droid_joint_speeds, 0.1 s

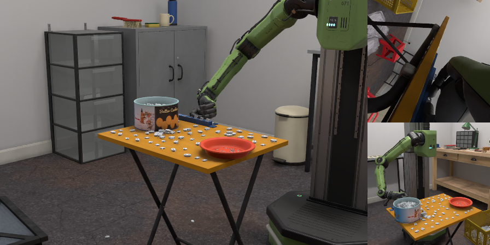R joints -35 52 71 61 -44, 346 -447 27, 99 -9 -12, 9 100 2, 4, tips 17 33 106, 18 59 108, 7 45 65, -10 43 57. Torso joints 536. Base. Camera 1784 604 444, -77 -59 -24, -61 79 1

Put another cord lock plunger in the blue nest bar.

[0.00, 0.00, 0.00, 0.00, 0.00, 0.92, -0.001, -0.020, 0.001, -0.002, 0.021, 0.000, 0.000, 0.000, 0.000, 0.000, 0.000, 0.000, 0.000, 0.000, 0.000, 0.00]
